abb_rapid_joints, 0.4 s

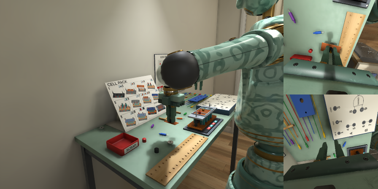R joints 120 61 -126 118 -112 84 -53, 418 -300 156, 0 -1 -100, -99 12 -1, 24. L joints 81 59 -88 125 108 -102 -3, 384 243 113, 0 -1 -100, -98 19 0, 11. Torso joints 328. Base. Camera 99 856 388, 57 -79 -22, -82 -58 -5
T_ROB_R: MoveAbsJ [120.0,60.5,-126.3,118.5,-112.4,83.8,-53.1], vmax, fine, tool0;
T_ROB_R: g_MoveTo 24.3;
T_ROB_L: MoveAbsJ [80.9,59.1,-88.5,124.9,107.6,-101.6,-3.3], vmax, fine, tool0;
T_ROB_L: g_MoveTo 11.3;
Set_torso [328.1];
Set_base [0.0,0.0,0.0];

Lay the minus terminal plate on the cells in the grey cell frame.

T_ROB_R: MoveAbsJ [120.1,60.6,-126.3,118.5,-112.4,83.7,-53.2], vmax, fine, tool0;
T_ROB_L: MoveAbsJ [85.2,42.9,-91.9,127.4,110.5,-105.1,18.2], vmax, fine, tool0;
T_ROB_L: g_MoveTo 0.0;
